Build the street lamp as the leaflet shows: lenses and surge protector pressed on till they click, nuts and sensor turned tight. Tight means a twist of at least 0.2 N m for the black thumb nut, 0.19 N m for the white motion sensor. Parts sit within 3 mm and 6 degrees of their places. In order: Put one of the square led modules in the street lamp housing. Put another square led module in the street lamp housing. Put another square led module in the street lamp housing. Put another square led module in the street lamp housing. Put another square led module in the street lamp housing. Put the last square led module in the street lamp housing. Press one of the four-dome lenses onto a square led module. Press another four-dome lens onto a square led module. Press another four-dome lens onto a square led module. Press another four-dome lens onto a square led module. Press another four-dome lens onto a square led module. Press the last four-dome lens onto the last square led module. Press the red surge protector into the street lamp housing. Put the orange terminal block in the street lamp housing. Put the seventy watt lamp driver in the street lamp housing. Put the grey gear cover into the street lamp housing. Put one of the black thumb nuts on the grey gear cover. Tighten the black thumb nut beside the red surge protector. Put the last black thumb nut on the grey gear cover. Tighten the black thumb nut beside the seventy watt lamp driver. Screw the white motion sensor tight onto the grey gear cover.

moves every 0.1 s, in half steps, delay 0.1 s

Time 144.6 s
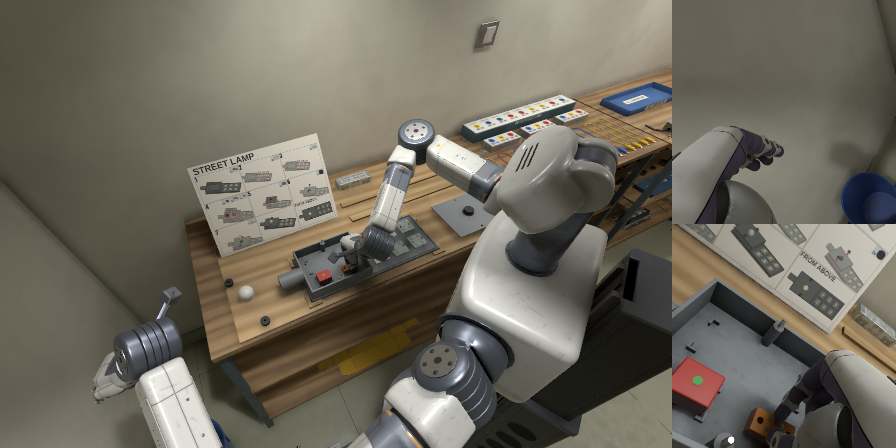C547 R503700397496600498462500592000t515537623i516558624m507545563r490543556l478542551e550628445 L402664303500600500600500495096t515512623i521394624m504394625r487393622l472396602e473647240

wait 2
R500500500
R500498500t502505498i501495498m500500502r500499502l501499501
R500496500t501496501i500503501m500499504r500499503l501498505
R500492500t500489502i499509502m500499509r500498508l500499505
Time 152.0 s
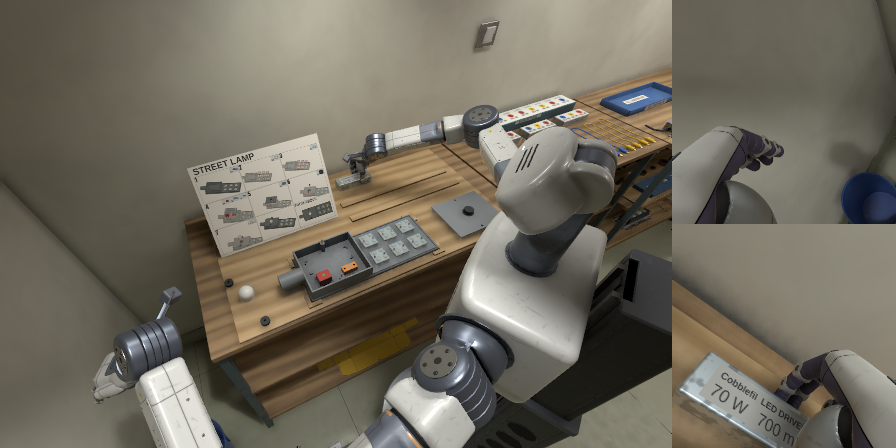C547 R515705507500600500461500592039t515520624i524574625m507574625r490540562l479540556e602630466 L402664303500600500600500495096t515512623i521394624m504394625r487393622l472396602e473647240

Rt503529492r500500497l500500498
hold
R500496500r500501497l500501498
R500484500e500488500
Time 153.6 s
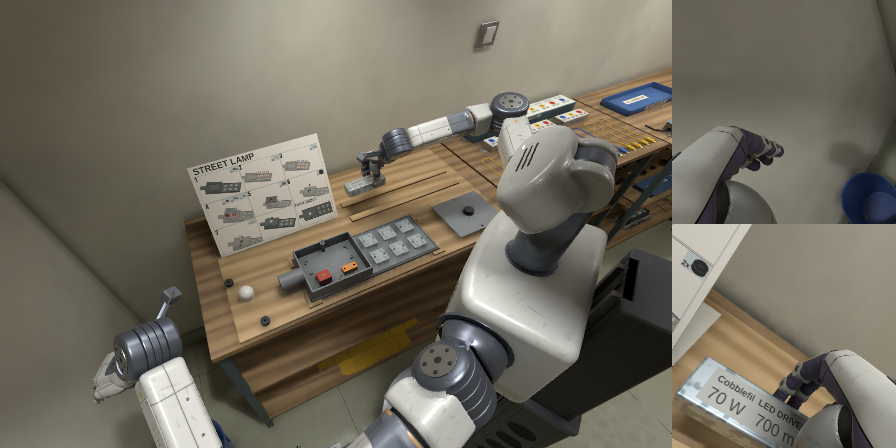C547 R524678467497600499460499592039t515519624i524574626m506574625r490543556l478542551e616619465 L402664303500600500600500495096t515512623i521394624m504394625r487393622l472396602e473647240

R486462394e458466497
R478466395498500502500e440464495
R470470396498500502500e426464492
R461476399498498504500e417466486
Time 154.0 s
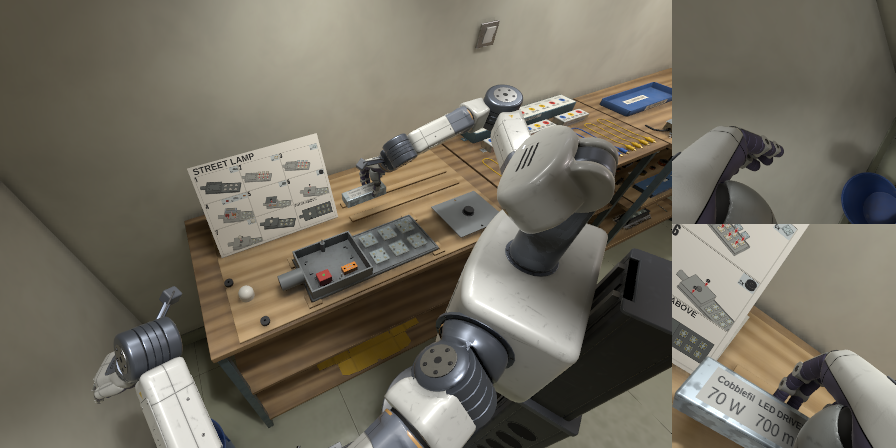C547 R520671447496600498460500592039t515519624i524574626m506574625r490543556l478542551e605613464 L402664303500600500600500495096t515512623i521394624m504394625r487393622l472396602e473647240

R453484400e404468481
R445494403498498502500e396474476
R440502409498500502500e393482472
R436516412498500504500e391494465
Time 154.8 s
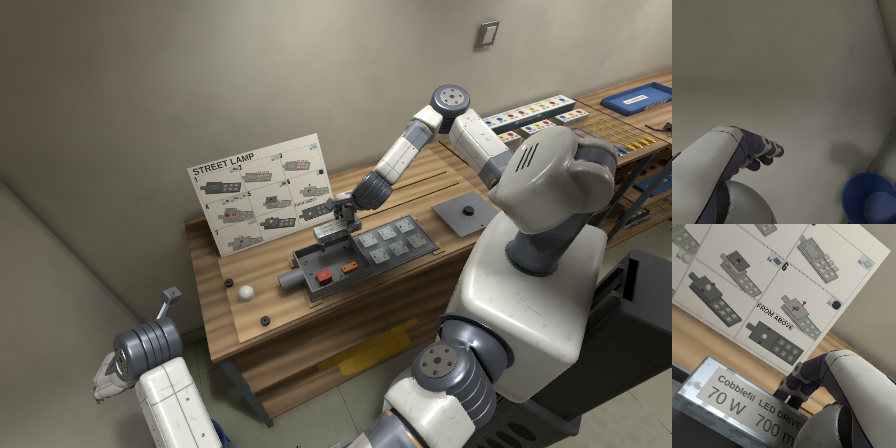C547 R497679413493600496459501591039t515519624i524574626m506574625r490543556l478542551e565610452 L402664303500600500600500495096t515512623i521394624m504394625r487393622l472396602e473647240

R469582468
R482570482
R489552493
R496528498
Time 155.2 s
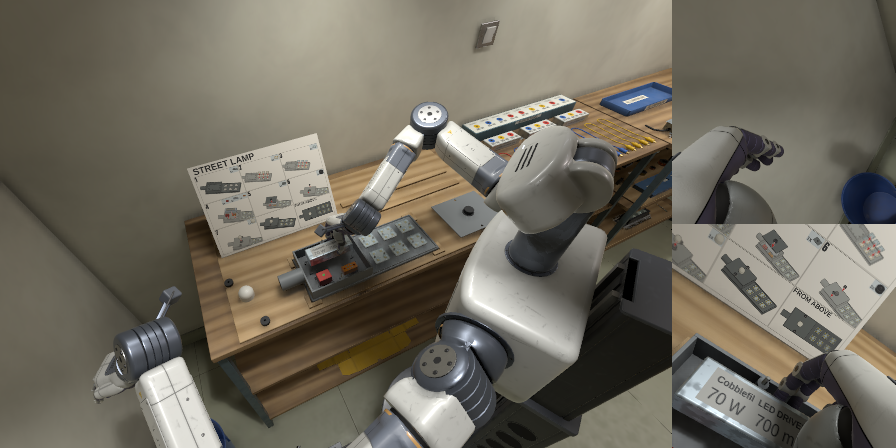C547 R492693409492600495458501591039t515519624i524574626m506574625r490543556l478542551e557619449 L402664303500600500600500495096t515512623i521394624m504394625r487393622l472396602e473647240

hold
hold
R500496500
hold
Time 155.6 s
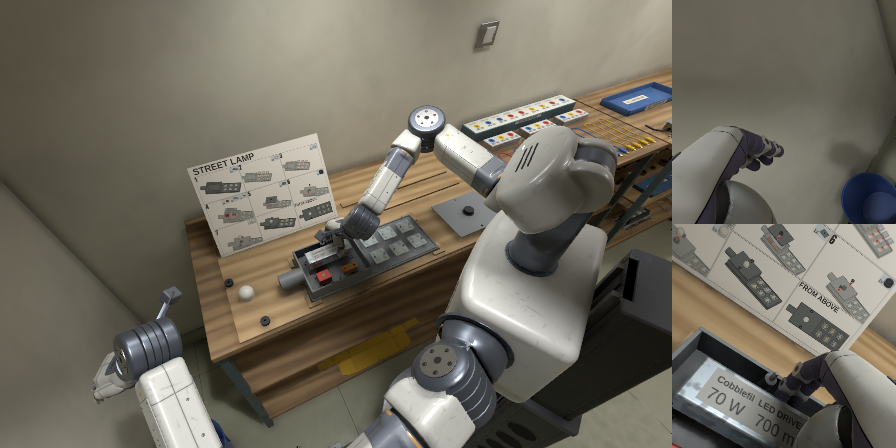C547 R492695409492600495458501591039t515519624i524574626m506574625r490543556l478542551e557620448 L402664303500600500600500495096t515512623i521394624m504394625r487393622l472396602e473647240

R500502500500500502500
R500510500502498502500
R500516500502498502500
R498512500
R500510502
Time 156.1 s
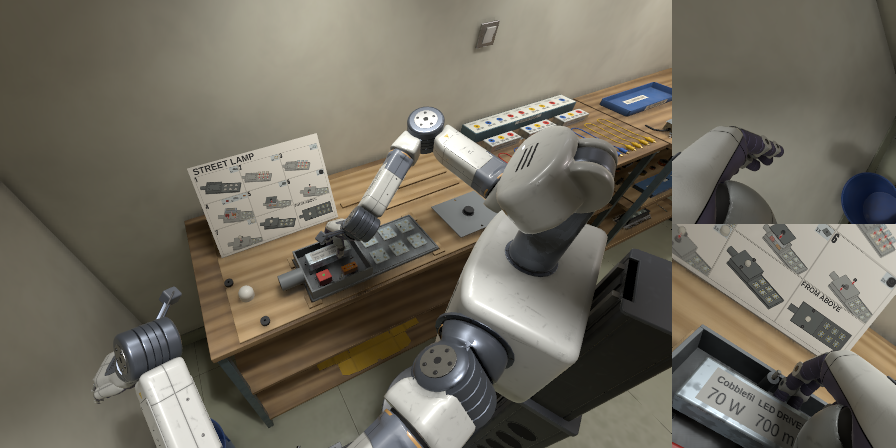C547 R492697409491600496457500590039t515519624i524574626m506574625r490543556l478542551e556621448 L402664303500600500600500495096t515512623i521394624m504394625r487393622l472396602e473647240

R500510500
R502512500500500502500
R500512500
R500508500
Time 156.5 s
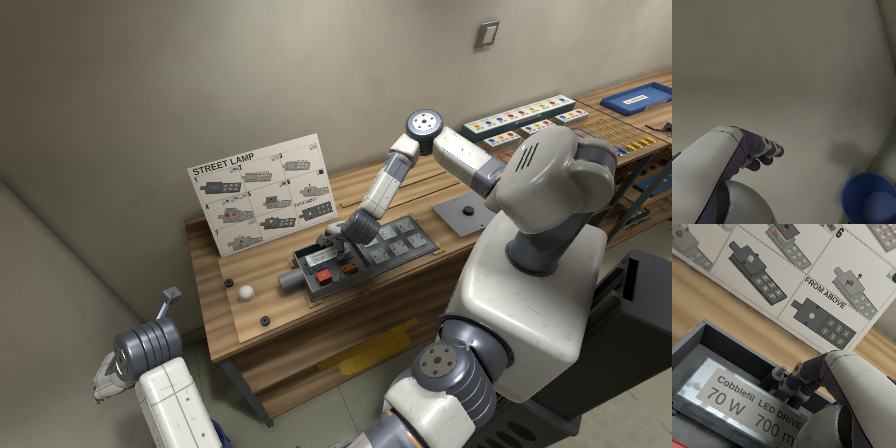C547 R492700409491599496457499590039t515519624i524574626m506574625r490543556l478542551e556623448 L402664303500600500600500495096t515512623i521394624m504394625r487393622l472396602e473647240

hold
R500502500
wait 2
Rt501515497i499492499m500493498
R500500500t499500500i500499500m500499500
R500498500t500498500i500502500m500502500
R502494500t500496500i500504500m500504500
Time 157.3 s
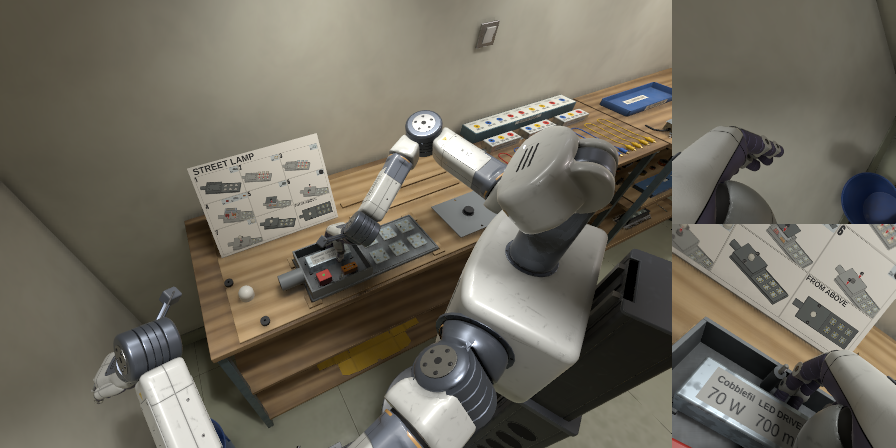C547 R492700409490599496457499590041t515517625i524574626m506574625r490543556l478542551e556623448 L402664303500600500600500495096t515512623i521394624m504394625r487393622l472396602e473647240

R504476500t500496500i500506500m500506500r500499502l500499501
R506458505i500504500m500506500r500496503l501497503
R516450522t500499500i500501500m500503500r500499505l501498505
R529454546502498498500t500501500m501500500r500499504
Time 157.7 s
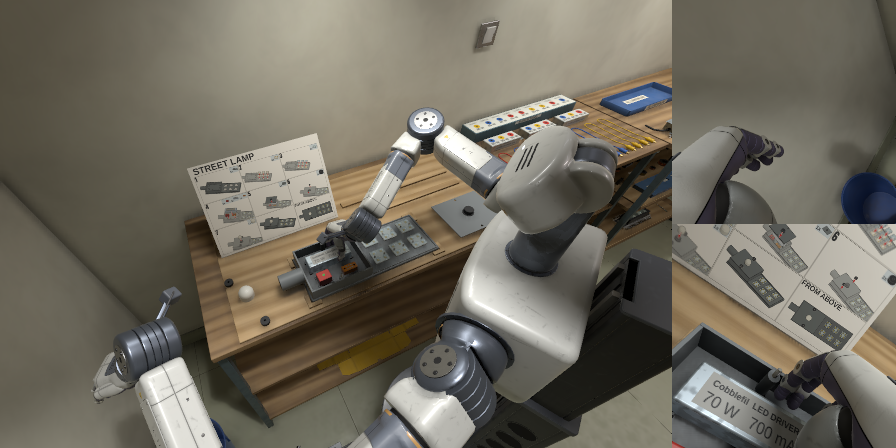C547 R493695409490599496457499590051t515514625i524580626m506580625r490541558l479539553e559619450 L402664303500600500600500495096t515512623i521394624m504394625r487393622l472396602e473647240

R545464578502496498500m500499500r500501505l500500502
R559474599500494498500m500499500r500499505l500500502
R570482611500494498500e633486554
R576488609500494496500r500500502l500500502
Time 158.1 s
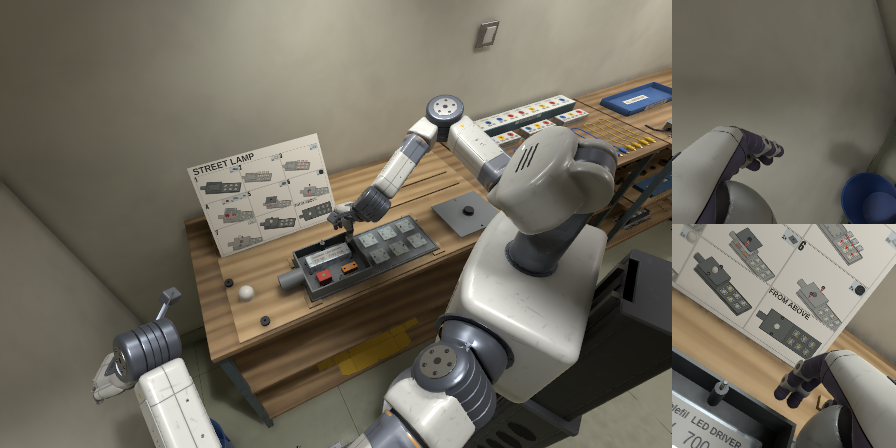C547 R502688425491600496455499589049t515515625i524579626m506579625r490540564l478539557e579615460 L402664303500600500600500495096t515512623i521394624m504394625r487393622l472396602e473647240

R580490606500494496500r500500501
R587494603500492496500l500500502
R596498596502492498500
R601500586502492498500
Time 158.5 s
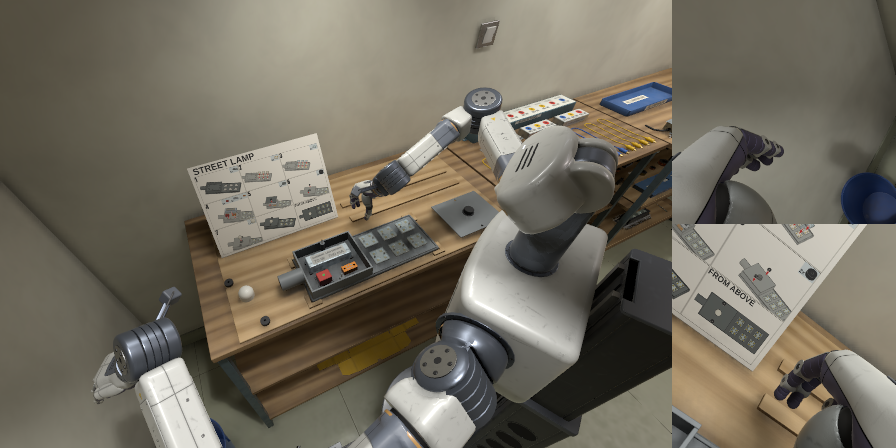C547 R518687445494600496450500587049t515515625i524579626m506579625r490540566l478539559e609618465 L402664303500600500600500495096t515512623i521394624m504394625r487393622l472396602e473647240

R608500577502492498500l501500501e655536482
R613502567500492496500e659542468
R623504552500492496500
R626506541502492496500
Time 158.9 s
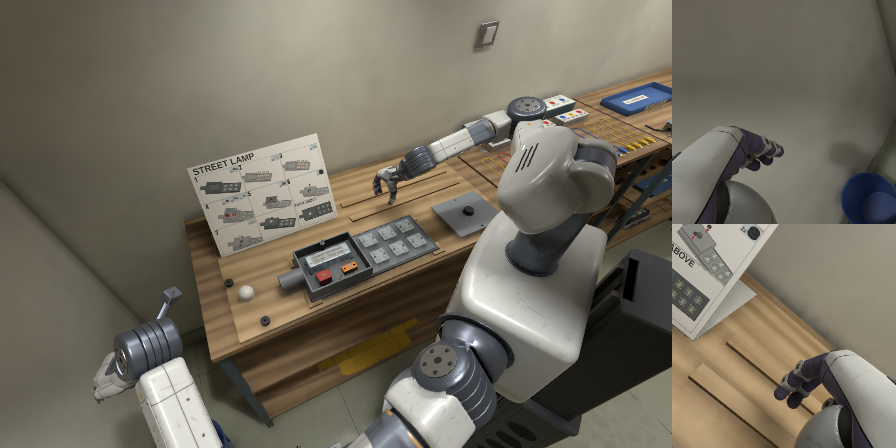C547 R540687460496600497446500584049t515515625i524579626m506579625r490540566l479539560e640627459 L402664303500600500600500495096t515512623i521394624m504394625r487393622l472396602e473647240

R632508527502492496500
R631506515502494496500
R633508501500494496500
R634510491500492496500e615586356
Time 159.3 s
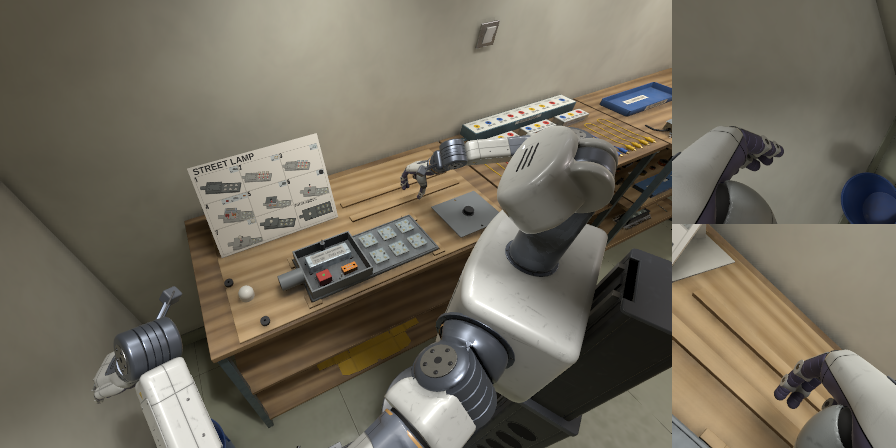C547 R566688465498600498442500581049t515515625i524579626m506579625r490540566l479539560e668645440 L402664303500600500600500495096t515512623i521394624m504394625r487393622l472396602e473647240

R633510481502492498500e595572342
R630512475502494498500e579556334
R628514468500494496500e568518333
R617514467500494496500e556472343
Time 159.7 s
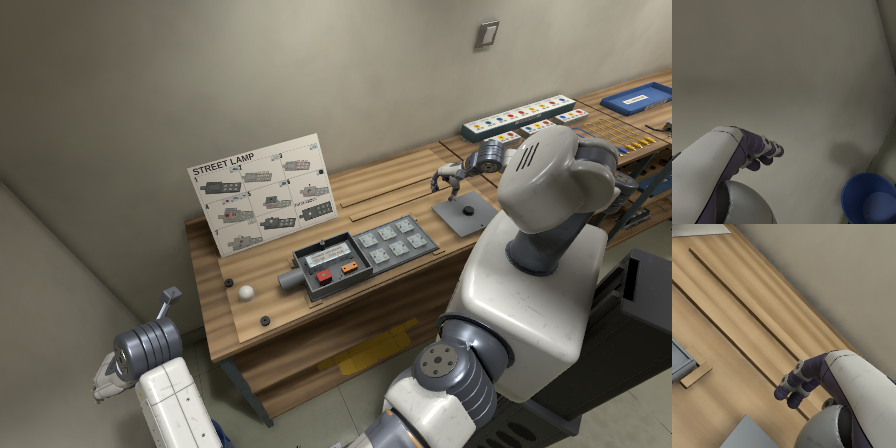C547 R592690461499600499438500578049t515515625i524579626m506579625r490540566l479539560e685656407 L402664303500600500600500495096t515512623i521394624m504394625r487393622l472396602e473647240

R594512473e540442376
R569512482500498498500e526440412
R535508492e513464455
R512504497e506484483
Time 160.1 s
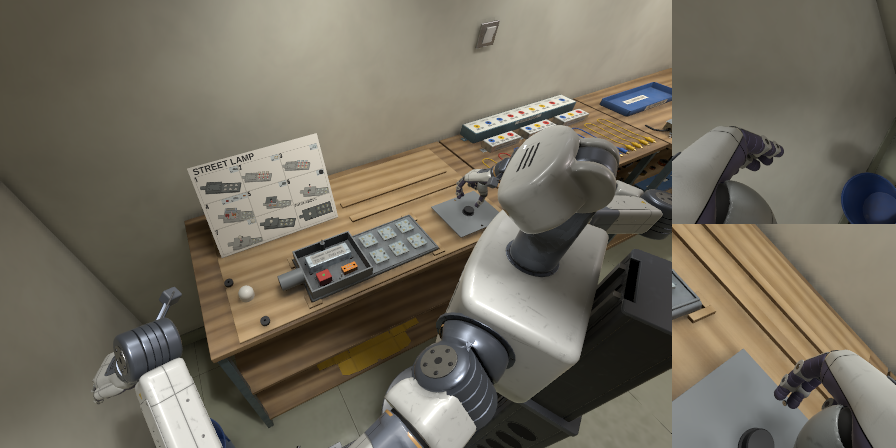C547 R609693456500600499436501577049t515515625i524579626m506579625r490540566l479539560e691646388 L402664303500600500600500495096t515512623i521394624m504394625r487393622l472396602e473647240

hold
R500500500
hold
R500508500t500504500i500497500m500498500e500492504
R500522502t501511499i500494499m500495499r500500498l500500498e504478504
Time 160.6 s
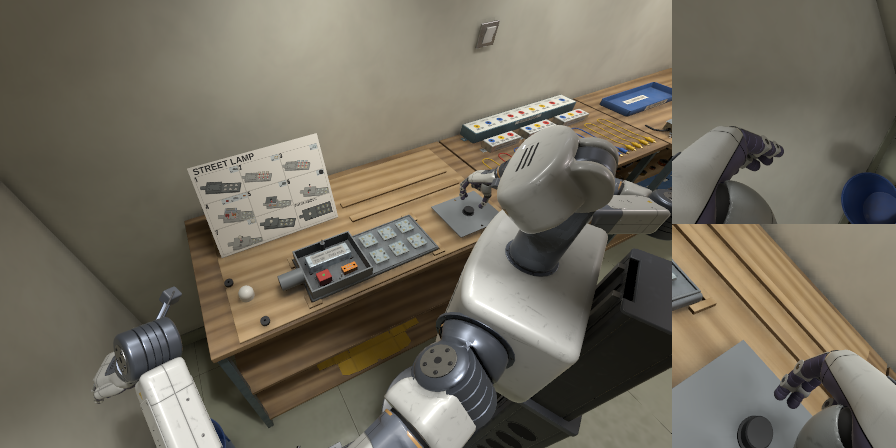C547 R609693456500600499436501577049t515515625i524579626m506579625r490540566l479539560e691645388 L402664303500600500600500495096t515512623i521394624m504394625r487393622l472396602e473647240

R500534502t500505499i500497499m500497499r499500500l500500499e505468507
R500540502502500500500t500498500i500501500m501500500r500500501l500500501e503466510
R500540500m500502500r500500501l500500501e501472512
R500534500e498480514
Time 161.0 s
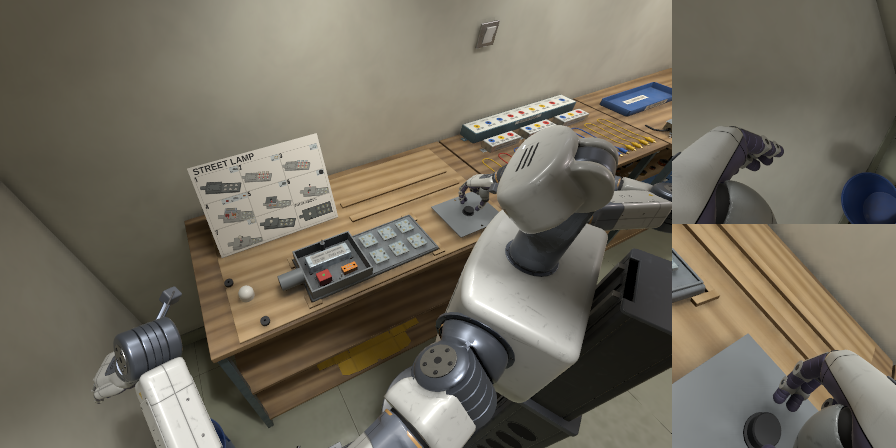C547 R609699456500600500436500577042t515519624i524576625m507576625r490540566l479539560e691639390 L402664303500600500600500495096t515512623i521394624m504394625r487393622l472396602e473647240

R500522500e499488510
R500512500
hold
hold
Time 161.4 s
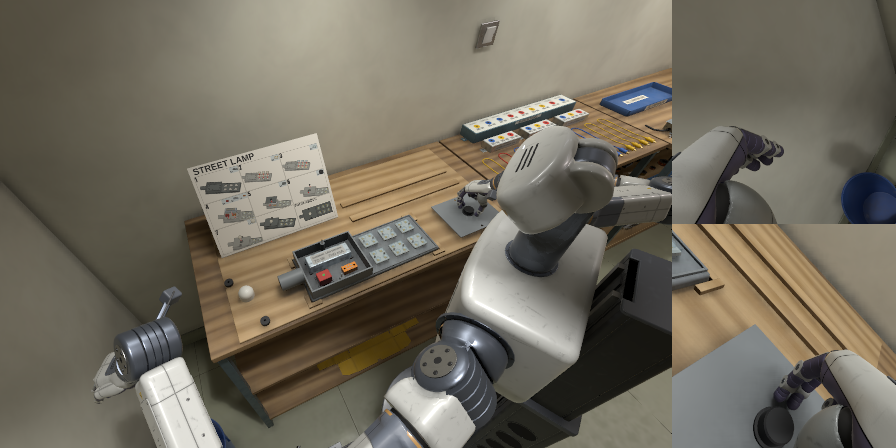C547 R609703456500600500436500577045t515517624i524577626m506578625r490540566l479539560e691637392 L402664303500600500600500495096t515512623i521394624m504394625r487393622l472396602e473647240

hold
Rt500506500i500495500m500496501
hold
Ri500494500m500496500
Rt500505500i500494500m500494500
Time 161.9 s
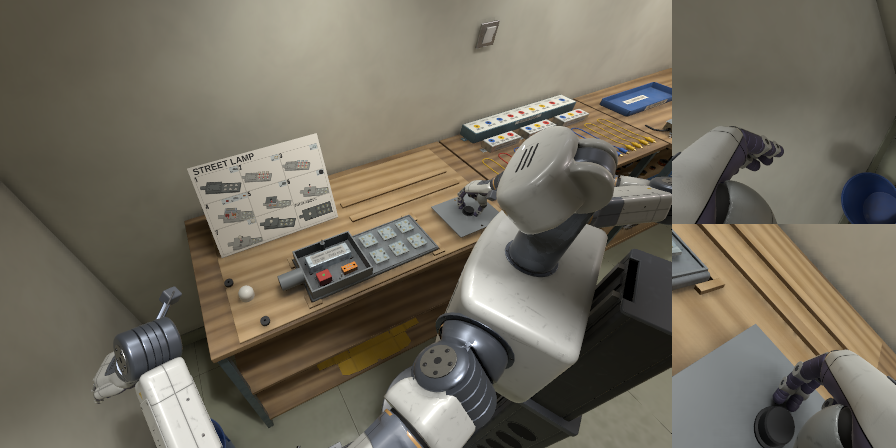C547 R609703456500600500436500577037t515522624i524573626m506574626r490540566l479539560e691637391 L402664303500600500600500495096t515512623i521394624m504394625r487393622l472396602e473647240

Rt500504500i500494500
Rt500504500i500494500m500495500
Rt500504500i500499500m500495500
Rt500499500m500495500
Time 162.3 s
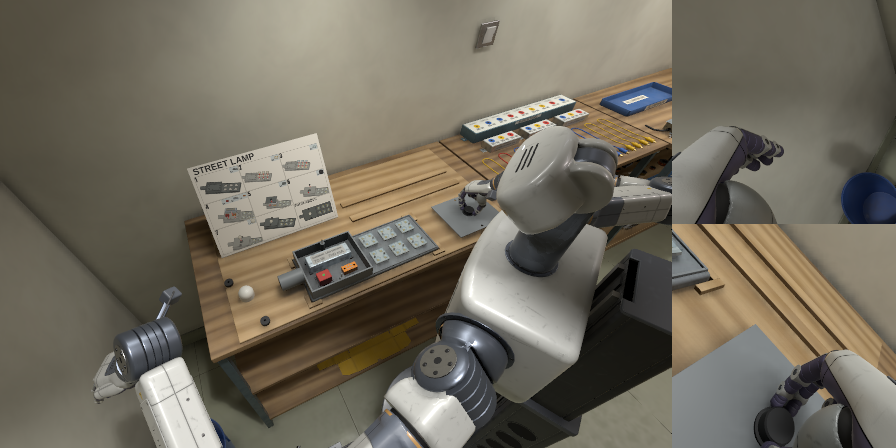C547 R609703456500600500436500577028t515525625i524567626m506568625r490540566l479539560e691637391 L402664303500600500600500495096t515512623i521394624m504394625r487393622l472396602e473647240

Rt500502499i500497499m500499499
R500500500t501512497i499491498m500495498r500500499l500500499
Rt502522494i499488497m500492496r500500497l501500497
Rt502522494m500491497
Rr500500497l501501497
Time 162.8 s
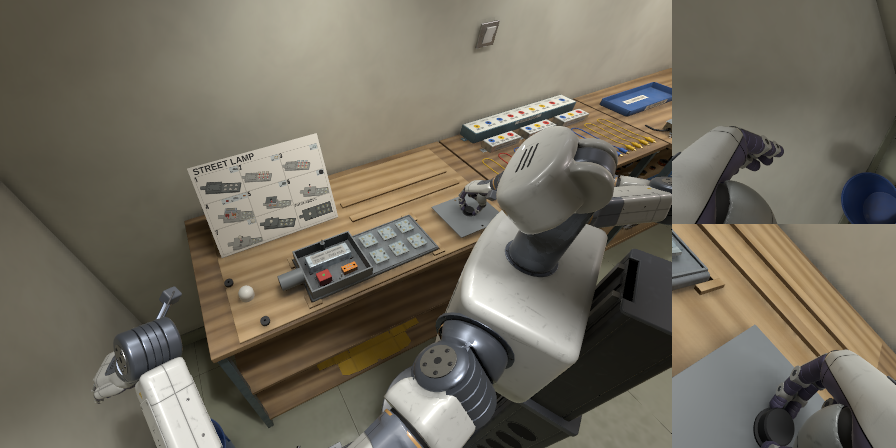C547 R609703456500600500436500577025t515526624i524565625m506566625r490540564l479539558e691637391 L402664303500600500600500495096t515512623i521394624m504394625r487393622l472396602e473647240

Rt502521494i498489497r500500497l501500497
Rm500491497
Rt502522493r500500497l500500498
Rt502523493i498488496m499490496r500500497l500500498
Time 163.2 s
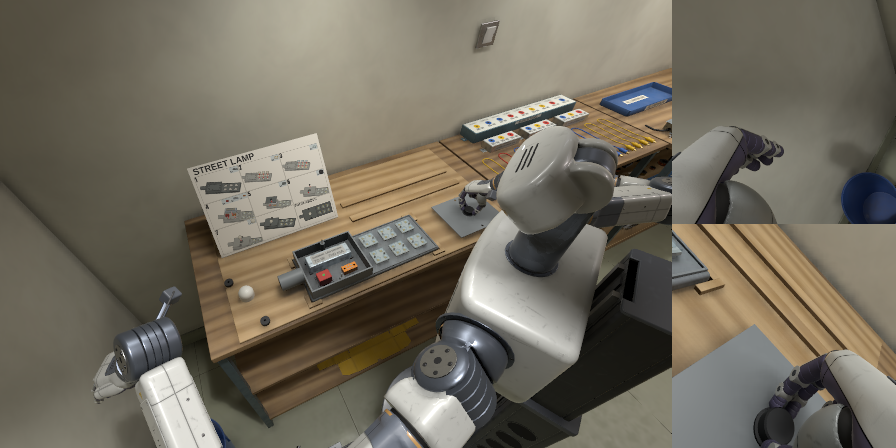C547 R609703456500600500436500577024t515527624i524566626m507566625r490540560l479539554e691637391 L402664303500600500600500495096t515512623i521394624m504394625r487393622l472396602e473647240

R500498500l500500498
R500484500t502524492i498487496r500501498l500501498e502476502
R496470502m500489496e499456510
R477464505t503527490i497486495m500488495r500501499e494450536
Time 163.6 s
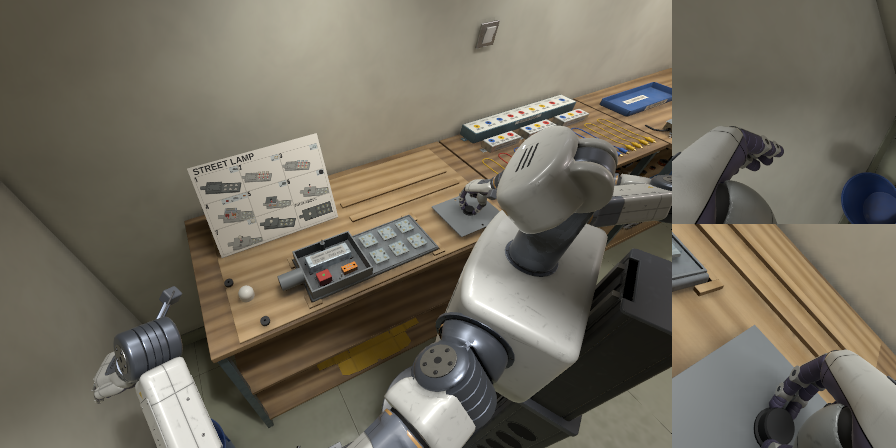C547 R609701456500600500436500577024t515527624i525565625m506566625r490541558l479540552e691633392 L402663303500600500600500495096t515512623i521394624m504394625r487393622l472396602e473647240

R455468509t503528490i497485495m500487495r499501499l500501499e489470559
R428472516
R407476520r499501499l500501499
R397478518
